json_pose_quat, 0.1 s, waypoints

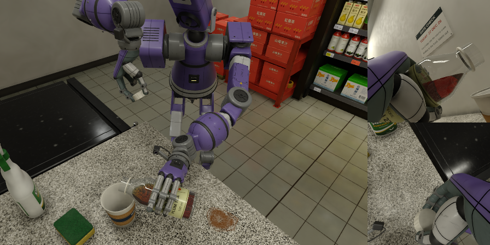R 504 -174 258, 28 52 -80, -17 -80 -58, 34, tips 16 21 124, 23 70 125, 7 71 125, -10 43 56. L 807 -91 127, 84 -30 -45, -49 -7 -87, 45, tips 20 -26 121, 22 -104 125, 4 -68 123, -14 -70 120. Camera 1120 -15 658, -77 -2 -64, -4 100 1
{"right": {"position": [0.504, -0.174, 0.258], "rotation": [0.293, -0.941, 0.125, -0.111], "gripper": 0.034, "thumb": [0.016, 0.021, 0.124], "index": [0.023, 0.070, 0.125], "middle": [0.007, 0.071, 0.125], "ring": [-0.010, 0.043, 0.056]}, "left": {"position": [0.807, -0.091, 0.127], "rotation": [0.251, -0.569, 0.634, -0.460], "gripper": 0.045, "thumb": [0.020, -0.026, 0.121], "index": [0.022, -0.104, 0.125], "middle": [0.004, -0.068, 0.123], "ring": [-0.014, -0.070, 0.120]}}

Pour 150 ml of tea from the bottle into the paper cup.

{"right": {"rotation": [0.294, -0.940, 0.131, -0.110], "gripper": 0.020, "thumb": [0.018, 0.050, 0.115], "index": [0.023, 0.056, 0.121], "middle": [0.006, 0.056, 0.120], "ring": [-0.010, 0.043, 0.055]}, "left": {"position": [0.807, -0.090, 0.130], "rotation": [0.272, -0.558, 0.647, -0.442], "gripper": 0.031, "thumb": [0.021, -0.064, 0.104], "index": [0.022, -0.092, 0.128], "middle": [0.005, -0.056, 0.117], "ring": [-0.013, -0.058, 0.116]}}
